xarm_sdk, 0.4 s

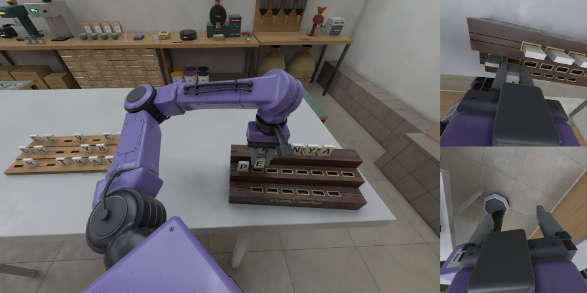R 431 -520 1386, 0 0 -100, -17 -99 0, 94. L 406 192 1184, 0 0 -100, 67 -74 0, 29. Base. Head 45 46. Camera 107 57 1557, 49 49 -72, 71 -71 0
right.set_servo_cartesian([430.8, -519.6, 1386.2, -179.9, 0.0, -9.6])
right.set_gripper_position(850)
left.set_servo_cartesian([406.3, 191.8, 1184.3, 179.8, 0.0, 42.1])
left.set_gripper_position(259)
base.move(0.0, 0.0, 0.0)
head.move(45.1, 46.0)

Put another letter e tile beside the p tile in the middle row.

right.set_servo_cartesian([430.8, -519.7, 1386.2, -179.9, 0.0, -9.6])
left.set_servo_cartesian([406.6, 191.6, 1176.9, 179.8, 0.0, 42.1])
left.set_gripper_position(124)
base.move(-0.1, 0.0, 0.0)
head.move(45.0, 45.9)
